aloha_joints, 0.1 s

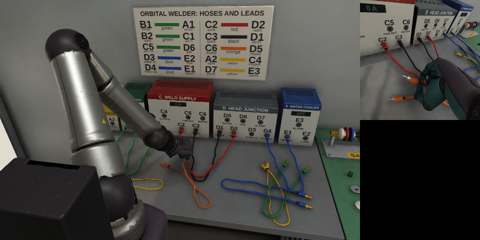R joints -35 46 -42 128 -13 -24 85, 508 -38 70, 30 25 -92, 64 -77 0, 0, tips 17 36 106, 19 53 108, 7 44 67, -10 42 59, -21 40 54. Torso joints 692. Base. Camera -333 -265 761, 83 21 -53, 21 -98 -5
[-0.618, 0.797, -0.736, 2.237, -0.233, -0.420, 1.485, 0.00, 0.017, 0.036, 0.106, 0.019, 0.053, 0.108, 0.007, 0.044, 0.067, -0.010, 0.042, 0.059, -0.021, 0.040, 0.054, 0.692, 0.000, 0.000, 0.000]

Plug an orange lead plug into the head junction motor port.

[-0.564, 0.762, -0.767, 2.103, -0.187, -0.158, 1.526, 0.00, 0.018, 0.039, 0.105, 0.020, 0.050, 0.106, 0.007, 0.044, 0.067, -0.010, 0.042, 0.058, -0.021, 0.040, 0.054, 0.692, 0.000, 0.000, 0.000]
